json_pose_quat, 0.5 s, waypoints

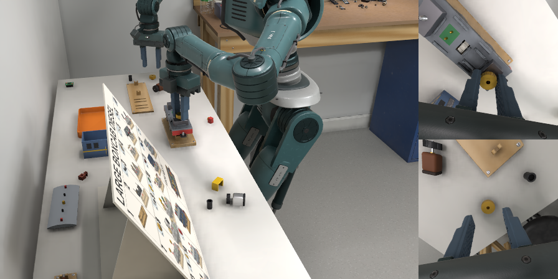R 351 -280 909, 0 0 -100, 89 -46 0, 42. L 328 199 937, 0 -1 -100, -55 84 0, 22. Base. Camera 506 1295 1485, -20 -85 -49, -97 23 0
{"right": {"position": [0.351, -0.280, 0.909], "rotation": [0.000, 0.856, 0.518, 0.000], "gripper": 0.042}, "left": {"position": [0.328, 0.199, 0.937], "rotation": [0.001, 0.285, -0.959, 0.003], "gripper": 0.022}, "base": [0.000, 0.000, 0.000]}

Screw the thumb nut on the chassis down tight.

{"left": {"position": [0.329, 0.199, 0.937], "rotation": [0.003, -0.293, -0.956, 0.003], "gripper": 0.000}}
